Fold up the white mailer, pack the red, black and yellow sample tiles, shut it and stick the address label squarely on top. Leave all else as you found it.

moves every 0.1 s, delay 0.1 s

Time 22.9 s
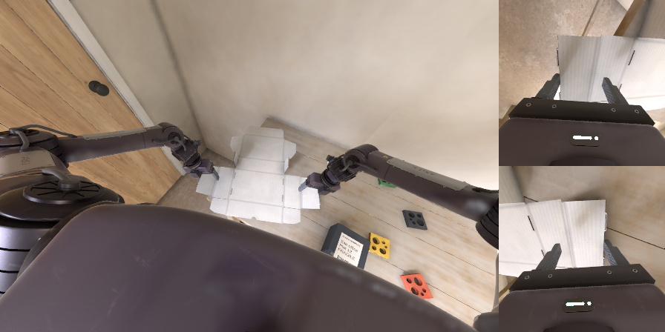C560 R567673317476597503596524486082e612568259 L453673334524597496596476486082e389569294

R472489503502499514500 L528490495498500486500
R464507504501499510500 L536507494499500491500
R465517504500500502500 L534517495500500498500
R471517504500500495500e481509520 L528517495500500504500
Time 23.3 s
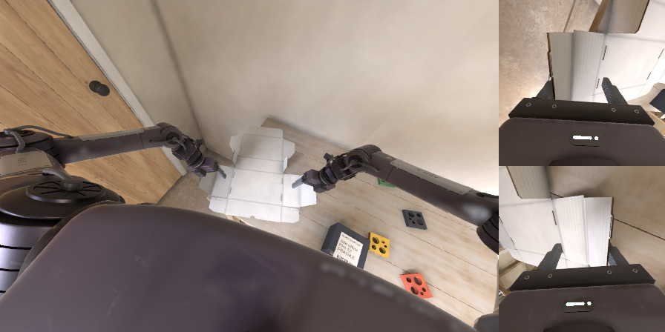C560 R556671319462592505591538487080e613570257 L465671333538592495591462487080e388568294

R480502501500500494500 L518502496501500506500
R487484500500500495500 L512484496501500505500
R484473500500500497500 L517473495501500504500
R476469502500500497500 L526469494501500503500
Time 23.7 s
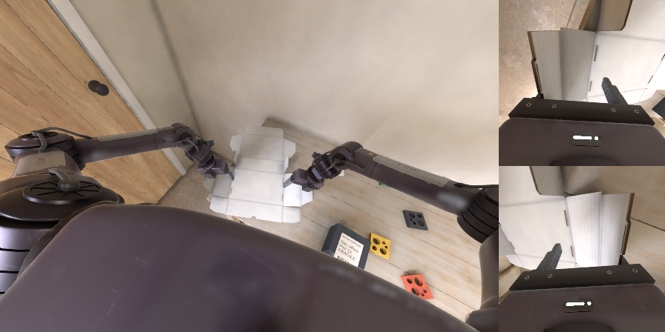C560 R548669320469595505594531486080e609570262 L472669331531595495594469487080e393574297

R464474504499500497500 L537473494501500503500e522508520
R462481505499500496500 L538481495500500504500
R495491500e493493509 L505490499500500503500
R533497495500500498500 L466497504501500503500
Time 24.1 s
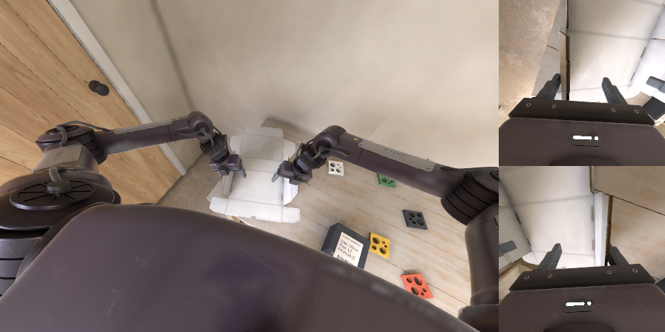C560 R535659322475597503596526487080e602567270 L485659329526596496596474486080e400576304

R545500491500500496500 L455500503501500504500
R538502488500500495465 L462502500501500505465
R531504479500500494500 L466504488502500506500
R526505466501500493500 L467505474503500506500
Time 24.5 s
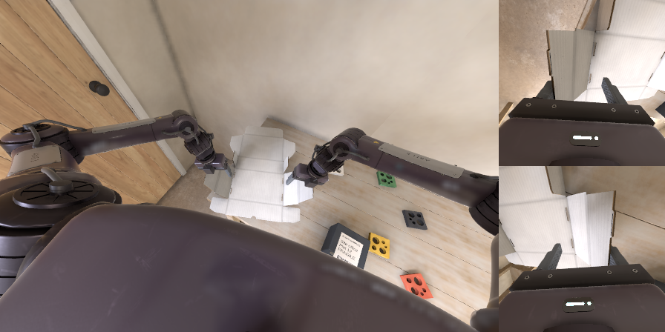C560 R552660318481598503597520486080e609564264 L467661331519598497597480486080e393570299

R513504451503500494500e521497473 L475503456504500505500
R500505442504500496500e519501471 L485504444505500503500
R490515448503500498500e511509479 L496515447504500501500
R486528460e501515491 L503527459502500500500
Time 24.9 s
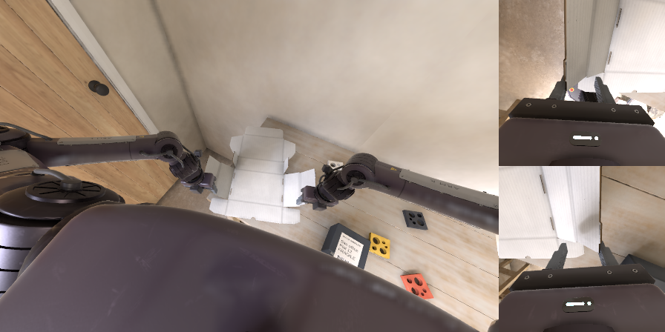C560 R556663297488599508598513487050e618563253 L458663311513599504598487485045e384562290

R487535479500500500500 L507534476501500500500
R490534493 L508534490
R494524497500500500500 L506524496
R498511498 L502511498
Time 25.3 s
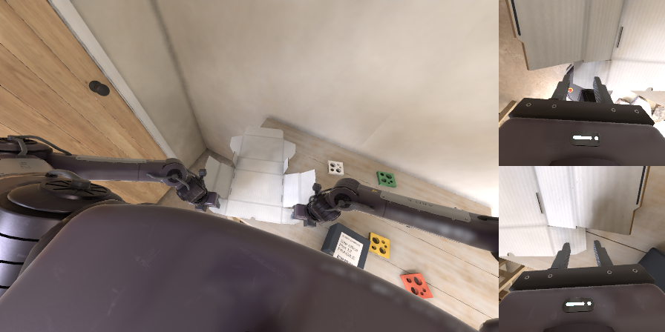C560 R551677289489599508598512487045e616571251 L461678302513599505598488485045e386569289

R499503498 L500503498
hold
hold
hold
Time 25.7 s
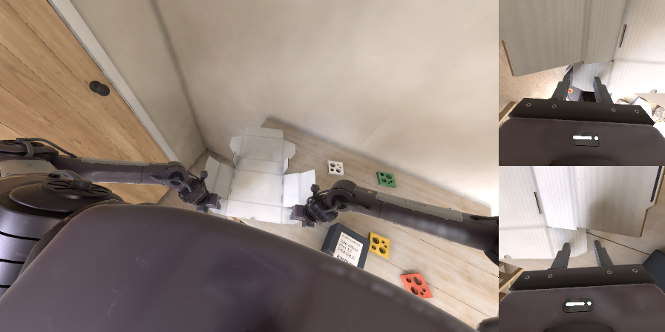C559 R550678289490599509598511487045e616573252 L461679302513599505598487485045e386571290

hold
R491503498496500500500 L505500497497500502500
R484502497493501499500 L509499496494500504500
R481502497495500501500 L509499497495500504500
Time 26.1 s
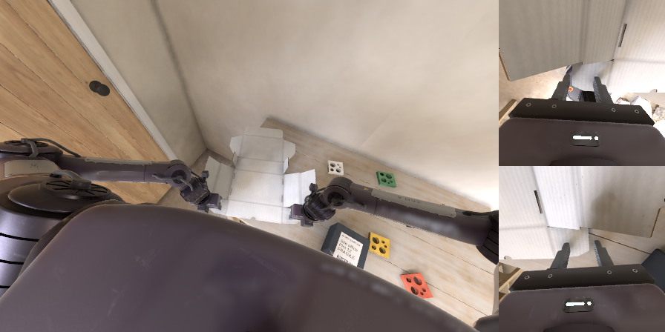C559 R549679289492600505599509486046e614573254 L462679301512599502598489486045e387572291

R487500499498500501500 L507498498
R488495499 L508494497500500501500
R488490499500500502500 L509489497
R489485501500500501500 L511486498500500500500
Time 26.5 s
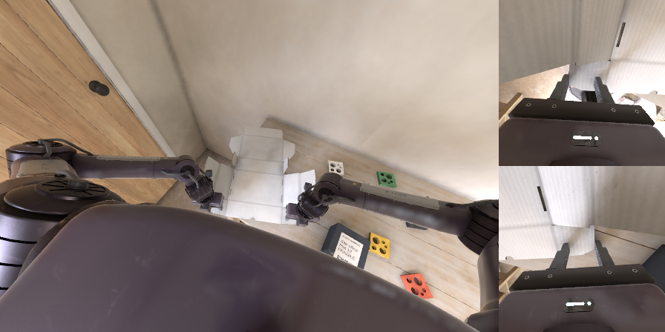C560 R547678288495600501599505485049e610575258 L463678301505600499599495486049e391576293

R489484501500500501506e496493509 L512486498500500500500
R489485501500500501500 L513486498500501499500
R491490501 L510490498500501498507
R501504499501500505500 L500504499500500495500
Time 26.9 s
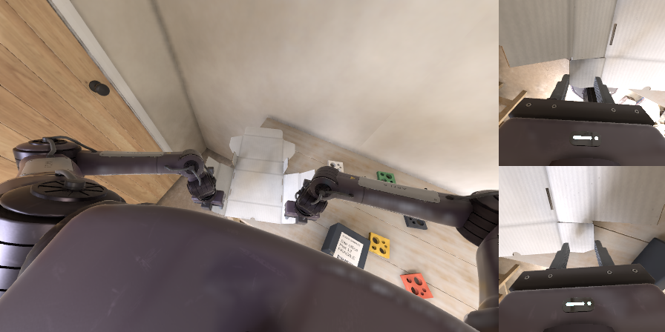C560 R545672289499600500599501485048e609572262 L464672301502600499599498486048e393577295

R511518498502500508500 L490518501500500492500
R508517498505499508500 L493518500503500491500
R501509499508499506500 L500509499506500492500
R495502499506500505500 L505502498505500493500
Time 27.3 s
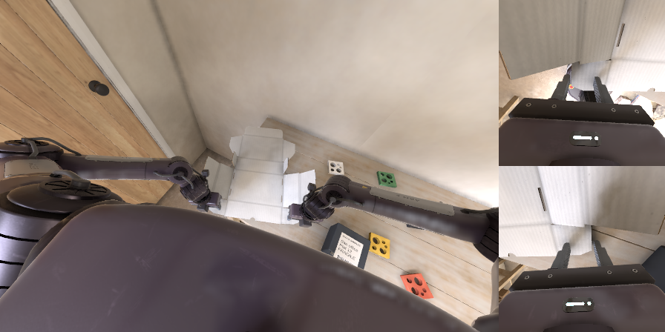C560 R547678288489599505598511487045e613573255 L461678301512599502598488485045e388572291

R493498499503500505500 L506498498502500494500
R493492501502500508500 L507491499500501492500
R491484502502499512500 L509484499498501489500
R487478502502499514500 L514478497498501487500
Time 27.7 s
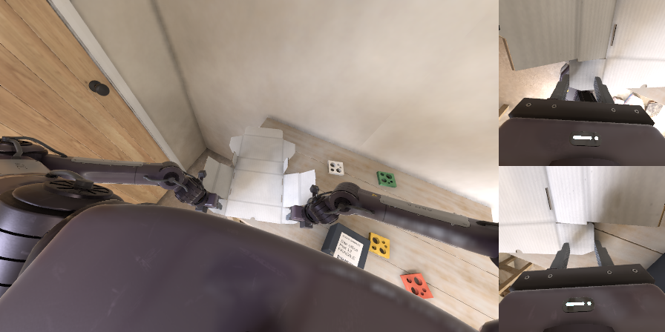C560 R546676288480598510597521487047e617573249 L463676301522597504596479485048e385568288

R482475502502499514500 L519476496498501486500
R474475503502499512507e503493498 L527476495498501488500
R471479504501499507500 L528479495499501493500
R471484504500499503500 L528484495
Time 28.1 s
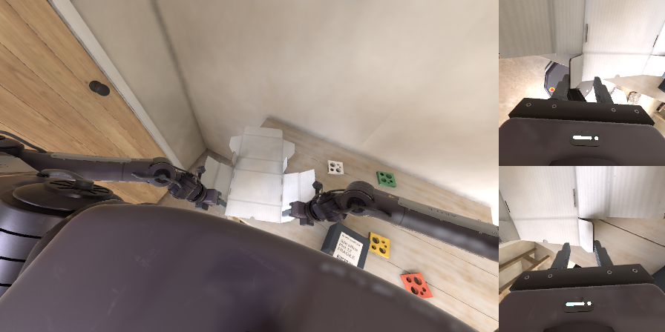C559 R538666290464592512592537489045e621570244 L471666300538593501592463484046e382561286

R472491503 L528491495
R473498502500500501500 L528497494500500498500
R474503502501500502500 L527503494500500497500e513520511
R475508502501500504500 L525509494499500497500
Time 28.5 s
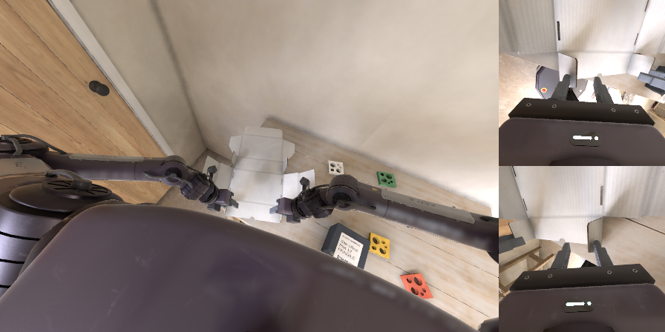C560 R526663291462592512591539490045e616572251 L483663298540591501590460484046e385568289

R478513502501500504500 L523513496499501496500
R483517501500500503500 L518517496
R487519500e489510508 L513518497
R492516500 L508516498
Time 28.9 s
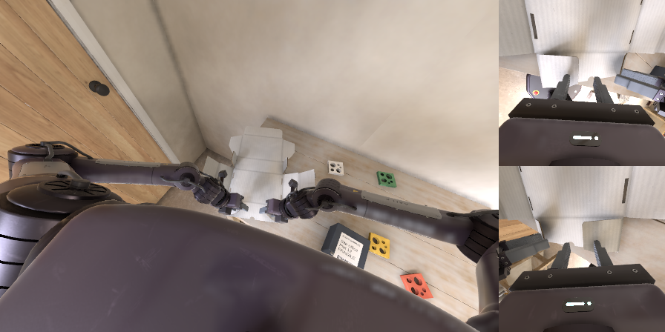C560 R516669292457590512589544490045e611578255 L492670296544590499589456484045e391577292

R496512500 L505512499
R499507499 L502506498
R501500499 L500500499
R506488498500500499500 L494489500500499501500
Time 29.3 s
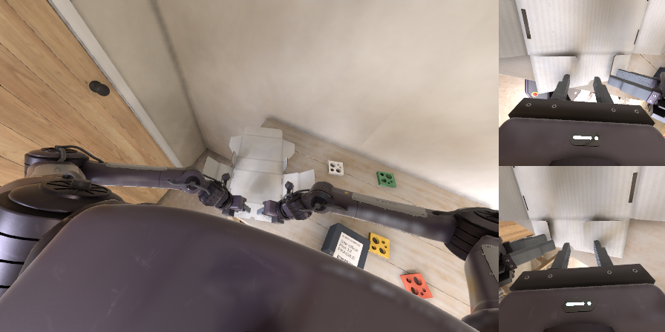C559 R515674293458590512589544490045e608581257 L494674297544590500589457484045e393581293

R513476497501500496500 L484476501501501503500
R520477498506502485500 L461473504504510513500
R524485497511504474500e487488524 L444478508505518522500
R526493492512505470500e475496532 L460486519503514519500
